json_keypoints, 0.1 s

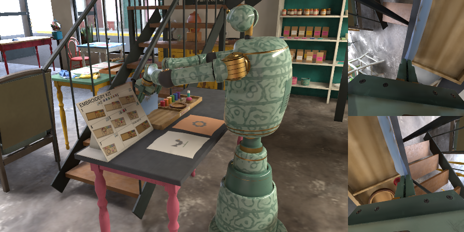R 657 -116 982, 43 -1 -90, 90 -1 43, 2. L 656 97 981, 43 0 -90, -90 1 -43, 2. Base. Camera -316 1553 1520, 43 -84 -35, -89 -45 -2
{"right": {"points": [604.5, -115.5, 1090.4, 646.6, -116.2, 977.4, 666.5, -116.4, 987.0]}, "left": {"points": [604.5, 96.5, 1089.8, 646.1, 96.9, 976.7, 666.1, 96.7, 986.2]}, "base": [0.0, 0.0, 0.000]}

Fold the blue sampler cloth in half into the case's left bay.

{"right": {"points": [604.3, -115.7, 1090.8, 647.4, -116.7, 978.3, 665.4, -116.9, 987.0]}, "left": {"points": [604.3, 97.2, 1089.8, 647.0, 97.9, 977.2, 665.1, 97.8, 985.8]}, "base": [0.0, 0.1, 0.000]}
